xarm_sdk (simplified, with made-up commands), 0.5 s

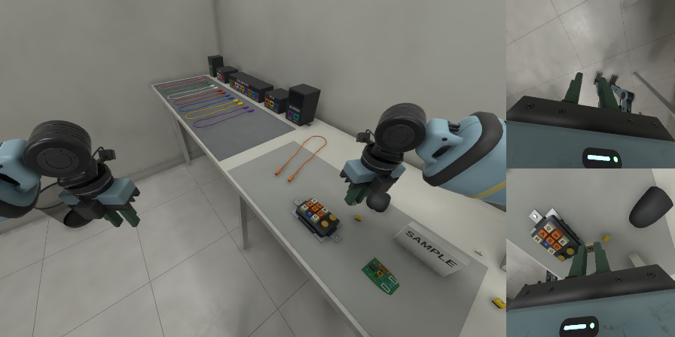R 502 -261 83, 1 1 -100, 18 -98 -1, 16. L 440 298 80, -1 0 -100, 0 -100 0, 30. Base. Head 0 43. Camera 215 0 457, 73 0 -68, 0 -100 0
right.set_servo_cartesian([501.6, -261.0, 82.9, -179.6, -0.5, 10.5])
right.set_gripper_position(121)
left.set_servo_cartesian([440.2, 297.9, 79.8, 179.8, 0.7, 0.0])
left.set_gripper_position(232)
base.move(0.0, 0.0, 0.0)
head.move(-0.1, 43.0)

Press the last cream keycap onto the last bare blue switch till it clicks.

right.set_servo_cartesian([497.5, -159.1, 82.7, -179.5, -0.4, 34.0])
right.set_gripper_position(105)
left.set_servo_cartesian([440.3, 297.9, 80.2, 179.8, 0.6, 0.0])
base.move(0.1, 0.0, 0.0)
head.move(0.0, 43.0)
